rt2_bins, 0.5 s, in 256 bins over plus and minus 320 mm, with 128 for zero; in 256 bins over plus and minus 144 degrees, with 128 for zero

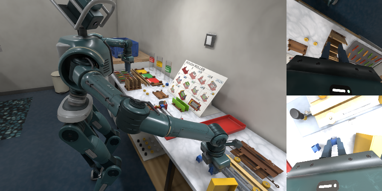R 569 -482 38, 27 5 -96, 15 -99 -1, 18. L 271 350 176, 1 0 -100, -50 86 0, 25. Base. Camera 187 -844 597, 16 86 -48, 99 -16 4

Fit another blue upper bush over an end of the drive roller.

0 128 129 158 128 128 128 254 128 128 128 128 128 128 197 128 128 128
